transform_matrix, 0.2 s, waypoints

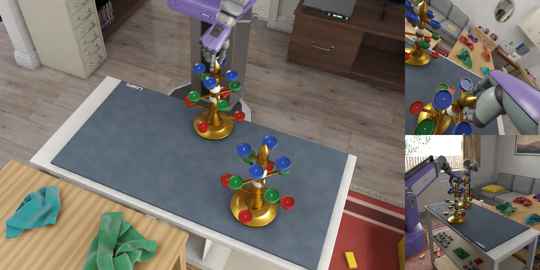R 511 374 311, -1 -1 -100, 99 -16 -1, 10, tips 14 25 122, 15 69 123, 7 32 70, -8 28 65, -17 31 57. Base. Camera 1416 889 1163, -55 -35 -76, -53 85 0
matrix: 0.160 0.987 -0.015 0.511 0.987 -0.160 -0.012 0.374 -0.014 -0.013 -1.000 0.311; gripper: 0.010; thumb: 0.014 0.025 0.122; index: 0.015 0.069 0.123; middle: 0.007 0.032 0.070; ring: -0.008 0.028 0.065; little: -0.017 0.031 0.057
base: 0.000 0.000 0.000

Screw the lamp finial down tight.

matrix: -0.431 0.902 -0.005 0.511 0.902 0.431 -0.003 0.374 -0.001 -0.006 -1.000 0.312; gripper: 0.013; thumb: 0.015 0.024 0.122; index: 0.015 0.070 0.123; ring: -0.008 0.028 0.064; little: -0.016 0.031 0.057
